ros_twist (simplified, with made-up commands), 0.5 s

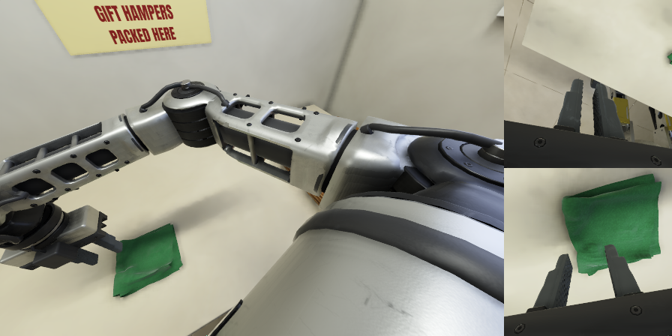R 403 93 89, -4 -10 -99, -26 -96 11, 38. L 328 315 203, -1 0 -100, -3 -100 0, 14. Base. Head -43 46. Camera 99 -55 471, 51 -48 -72, -68 -73 0

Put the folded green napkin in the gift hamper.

right_twist: {linear: {x: 0.002, y: 0.010, z: -0.010}, angular: {x: 0.00, y: 0.00, z: 0.00}}
right_gripper: {position: 0.041}
left_twist: {linear: {x: 0.000, y: 0.000, z: 0.000}, angular: {x: 0.00, y: 0.00, z: 0.00}}
left_gripper: {position: 0.014}
cmd_vel: {linear: {x: 0.000, y: 0.000}, angular: {z: 0.000}}
head: {pan: 0.00, tilt: 0.00}
